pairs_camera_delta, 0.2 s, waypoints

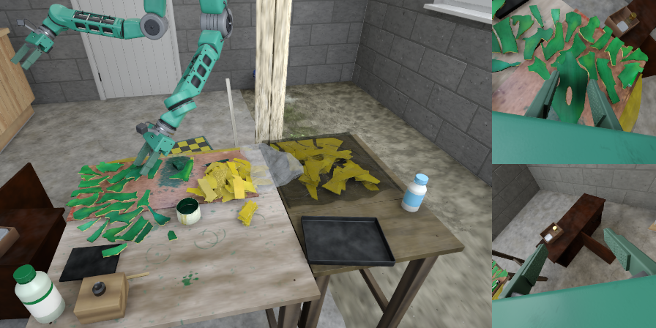R -885 -396 1178, -53 83 -19, -77 -36 53, 104. L -336 16 951, -56 82 12, -57 -48 67, 50. Base. Camera 634, 0 -81 -58

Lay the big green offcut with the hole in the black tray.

R: position x=+0 y=+0 z=+0 | L: position x=+54 y=-7 z=-52 rotation rx=-0.4 ry=-6.0 rz=-4.1 grip=+1 | base forward=+0 left=+0 turn_left=+0.0
